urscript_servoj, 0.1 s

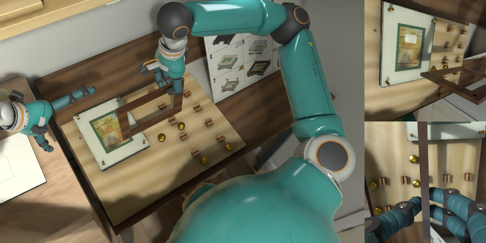R joints 121 54 -65 103 108 -102 79, 450 -71 1035, 0 0 -100, 100 0 0, 2, tips 0 -10 145, 12 9 146, -12 9 146. L joints 102 89 -67 106 -49 63 -49, 498 181 1014, 8 -64 -76, 7 -76 65, 126, tips 0 99 128, 12 -99 131, -12 -98 132. Torso joints 407. Base. Camera 63 218 1728, 36 -33 -87, -54 -83 10
servoj([2.1090, 0.9340, -1.1400, 1.7954, 1.8773, -1.7717, 1.3792]) # right
rq_move(252) # right
set_thumb([0.000, -0.010, 0.145]) # right
set_index([0.012, 0.009, 0.146]) # right
set_middle([-0.012, 0.009, 0.146]) # right
servoj([1.7724, 1.5506, -1.1665, 1.8514, -0.8617, 1.1006, -0.8516]) # left
rq_move(0) # left
set_thumb([0.000, 0.099, 0.128]) # left
set_index([0.012, -0.099, 0.131]) # left
set_middle([-0.012, -0.098, 0.132]) # left
set_torso([0.407])
set_base([0.000, 0.000, 0.0000])

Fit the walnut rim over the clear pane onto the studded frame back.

servoj([2.1176, 0.8950, -1.1422, 1.7735, 1.8710, -1.7662, 1.3968]) # right
rq_move(255) # right
set_thumb([0.000, 0.014, 0.130]) # right
set_index([0.012, -0.010, 0.136]) # right
set_middle([-0.012, -0.012, 0.136]) # right
servoj([1.7354, 1.5900, -1.1355, 1.8333, -0.7705, 1.0915, -0.9194]) # left
set_middle([-0.012, -0.099, 0.131]) # left
set_base([0.000, 0.000, 0.0001])
